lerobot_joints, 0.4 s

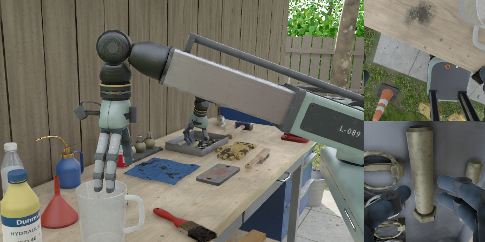R joints 40 88 271 -5 -71 -24, 623 -673 37, 17 -25 -95, 95 -23 23, 30, tips 0 -24 146, 12 23 146, -12 23 147. L joints 14 109 227 0 -109 76, 645 316 260, 0 0 -100, 0 -100 0, 126, tips 0 75 145, 12 -74 147, -12 -74 147. Torso joints 687. Camera 395 1030 540, 16 -96 -23, -99 -17 2
{"right_j1.pos": 39.6, "right_j2.pos": 87.8, "right_j3.pos": 270.7, "right_j4.pos": -5.4, "right_j5.pos": -70.8, "right_j6.pos": -23.7, "right_grip.pos": 24, "right_thumb_x.pos": 0.0, "right_thumb_y.pos": -24.5, "right_thumb_z.pos": 145.6, "right_index_x.pos": 11.5, "right_index_y.pos": 22.6, "right_index_z.pos": 146.1, "right_middle_x.pos": -11.5, "right_middle_y.pos": 23.2, "right_middle_z.pos": 146.6, "left_j1.pos": 13.8, "left_j2.pos": 108.8, "left_j3.pos": 226.9, "left_j4.pos": 0.0, "left_j5.pos": -108.8, "left_j6.pos": 76.2, "left_grip.pos": 100, "left_thumb_x.pos": 0.0, "left_thumb_y.pos": 75.1, "left_thumb_z.pos": 145.4, "left_index_x.pos": 11.5, "left_index_y.pos": -74.1, "left_index_z.pos": 146.5, "left_middle_x.pos": -11.5, "left_middle_y.pos": -74.1, "left_middle_z.pos": 146.5, "t1.pos": 686.7}

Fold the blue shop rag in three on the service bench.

{"right_j1.pos": 35.5, "right_j2.pos": 91.3, "right_j3.pos": 256.0, "right_j4.pos": -6.1, "right_j5.pos": -75.9, "right_j6.pos": -25.8, "right_grip.pos": 15, "right_thumb_x.pos": 0.0, "right_thumb_y.pos": -15.6, "right_thumb_z.pos": 142.6, "right_index_x.pos": 11.5, "right_index_y.pos": 17.2, "right_index_z.pos": 144.2, "right_middle_x.pos": -11.5, "right_middle_y.pos": 16.2, "right_middle_z.pos": 144.6, "left_j1.pos": 13.8, "left_j2.pos": 108.8, "left_j3.pos": 227.1, "left_j4.pos": 0.0, "left_j5.pos": -108.8, "left_j6.pos": 76.2, "left_grip.pos": 100, "left_thumb_x.pos": 0.0, "left_thumb_y.pos": 75.2, "left_thumb_z.pos": 145.4, "left_index_x.pos": 11.5, "left_index_y.pos": -74.1, "left_index_z.pos": 146.5, "left_middle_x.pos": -11.5, "left_middle_y.pos": -74.1, "left_middle_z.pos": 146.5, "t1.pos": 686.7}
